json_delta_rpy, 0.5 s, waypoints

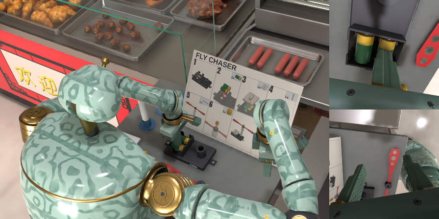R 361 -378 1029, 0 0 -100, -94 -34 0, 60. L 410 -16 862, 0 -1 -100, -100 -2 0, 0. Base. Camera -341 -650 2062, 52 46 -72, 55 -82 -13

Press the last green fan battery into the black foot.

{"right": {"position": {"x": 0.7, "y": 0.1, "z": 0.5}}, "left": {"position": {"x": 1.1, "y": -0.3, "z": 3.3}, "rotation": {"roll": -0.8, "pitch": 0.0, "yaw": 0.1}}, "base": {"forward": 0.1, "left": -0.2, "turn_left": 0.0}}
